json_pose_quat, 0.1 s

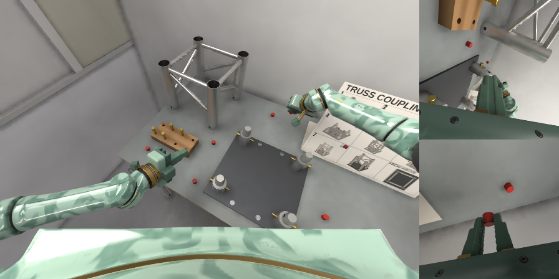R 623 -374 96, 54 -6 -84, 36 92 16, 17. L 378 89 150, 72 -60 -35, 38 -9 92, 0. Base. Head 0 57. Camera 118 0 634, 54 0 -84, 0 -100 0
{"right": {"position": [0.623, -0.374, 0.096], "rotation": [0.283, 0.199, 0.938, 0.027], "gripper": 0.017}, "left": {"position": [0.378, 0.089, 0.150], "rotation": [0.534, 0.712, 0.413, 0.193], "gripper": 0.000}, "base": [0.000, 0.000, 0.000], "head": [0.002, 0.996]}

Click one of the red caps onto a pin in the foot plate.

{"right": {"position": [0.619, -0.350, 0.105], "rotation": [0.226, 0.303, 0.917, 0.129], "gripper": 0.000}, "left": {"position": [0.380, 0.099, 0.149], "rotation": [0.585, 0.703, 0.377, 0.146]}}
